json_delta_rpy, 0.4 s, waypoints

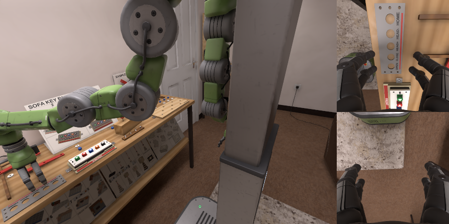R 66 -422 610, 0 -1 -100, 100 -1 0, 126, tips 18 -74 147, 18 74 147, -18 74 147, -18 -74 147. L 526 498 885, 0 3 -100, 100 -2 0, 79, tips 19 50 147, 18 -45 147, -18 -44 147, -18 45 147. Base. Camera -181 475 1330, 60 -68 -43, -78 -62 -9

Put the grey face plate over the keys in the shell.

{"right": {"position": {"x": 0.0, "y": -0.1, "z": -0.1}, "index": {"index_x": 0.0, "index_y": -0.1, "index_z": 0.0}, "middle": {"middle_x": 0.0, "middle_y": -0.1, "middle_z": 0.0}, "ring": {"ring_x": 0.0, "ring_y": 0.1, "ring_z": 0.0}}, "left": {"position": {"x": -3.9, "y": 23.4, "z": -2.8}, "rotation": {"roll": -1.5, "pitch": 0.0, "yaw": 1.3}, "grip": 0.59, "thumb": {"thumb_x": 0.0, "thumb_y": -4.3, "thumb_z": 0.0}, "index": {"index_x": 0.0, "index_y": 3.3, "index_z": 0.0}, "middle": {"middle_x": 0.0, "middle_y": 2.1, "middle_z": 0.0}, "ring": {"ring_x": 0.0, "ring_y": -3.1, "ring_z": 0.0}}, "base": {"forward": 0.0, "left": 0.1, "turn_left": 0.0}}
